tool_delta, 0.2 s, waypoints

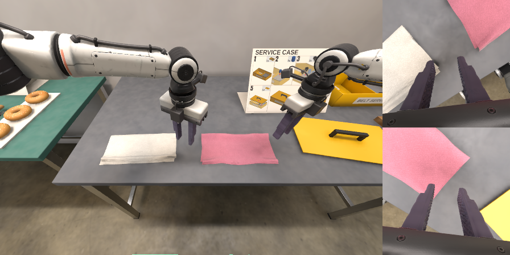R 333 397 334, 0 100 0, 88 0 47, 40. L -22 397 308, 0 100 1, 88 1 -48, 40. Base. Head 0 48. Camera 502, 0 74 67, 100 0 0

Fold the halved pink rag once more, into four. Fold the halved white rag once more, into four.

R507505501500500517500 L497489501500500482500 B500500500
